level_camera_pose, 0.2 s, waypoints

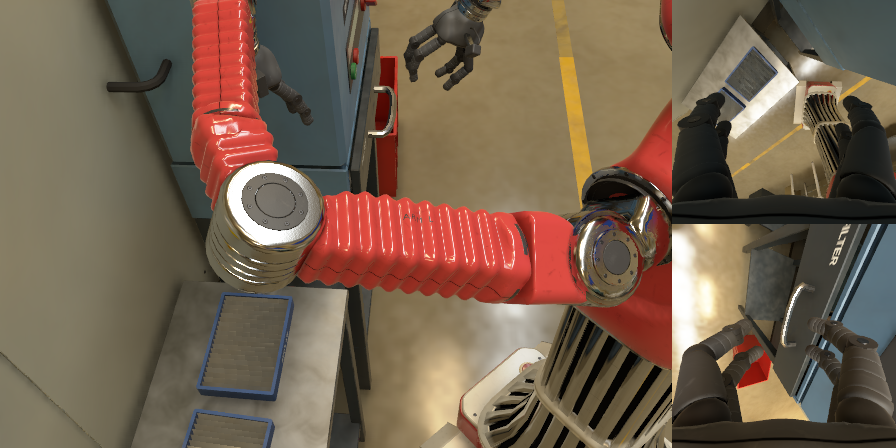R 108 821 1022, -49 87 -1, -86 -49 -16, 61, tips 18 -43 147, 18 34 147, -18 34 147, -18 -34 147. L -171 647 692, 0 100 0, 79 0 62, 126, tips 18 74 147, 18 -74 147, -18 -74 147, -18 74 147. Camera 1817, -7 78 62, 100 9 0
R527705505451587499414451484061t500500500i500500500m500500500r500500500 L457662423500600500579500562126t500500500i500500500m500500500r500500500

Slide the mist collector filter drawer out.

R525711506442581502419442494046t500509500i500493500m500493500r500507500
